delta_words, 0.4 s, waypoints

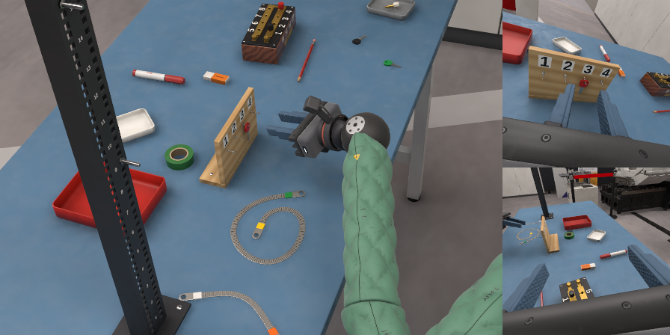R -28 898 1705, -58 24 -78, -82 -18 55, 110. L -21 1016 1181, -75 30 59, 59 -12 80, 32. Camera 1152, -5 69 72, 100 8 0

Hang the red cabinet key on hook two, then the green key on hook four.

R right 1 near 1 tipaway 0 L left 26 down 44 away 43 tipnear 9 ccw 13 tipright 3
